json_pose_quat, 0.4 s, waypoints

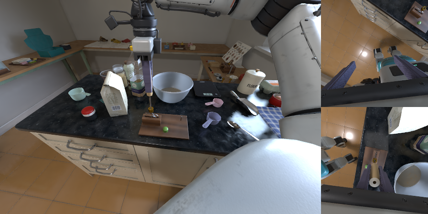R 467 -197 1132, 0 0 -100, 82 -57 0, 24. L 250 173 1312, 0 0 -100, 0 -100 0, 128. Base. Head -32 42. Camera 141 -44 1348, 63 -39 -67, -53 -85 0
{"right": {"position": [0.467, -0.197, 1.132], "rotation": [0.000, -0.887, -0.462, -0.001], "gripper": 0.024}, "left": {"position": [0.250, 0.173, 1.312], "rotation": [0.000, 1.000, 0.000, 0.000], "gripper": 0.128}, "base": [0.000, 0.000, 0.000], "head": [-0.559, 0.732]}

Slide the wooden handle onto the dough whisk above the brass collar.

{"right": {"position": [0.469, -0.199, 1.066], "gripper": 0.000}, "left": {"position": [0.250, 0.174, 1.312]}, "head": [-0.556, 0.732]}
